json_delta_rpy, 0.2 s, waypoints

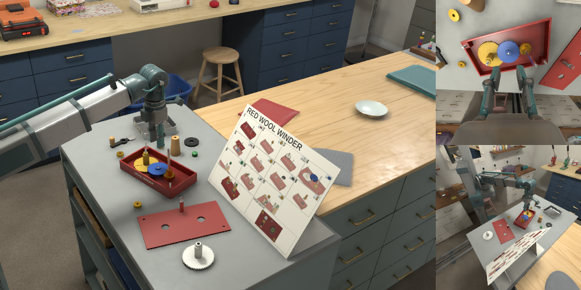R 355 -620 150, 0 0 -100, -89 -45 0, 32. Base. Camera -911 -515 986, 80 -20 -56, -22 -98 4

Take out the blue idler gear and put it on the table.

{"arm": {"position": {"x": 0.0, "y": 0.0, "z": -80.0}, "rotation": {"roll": -0.1, "pitch": 0.0, "yaw": 0.0}}}
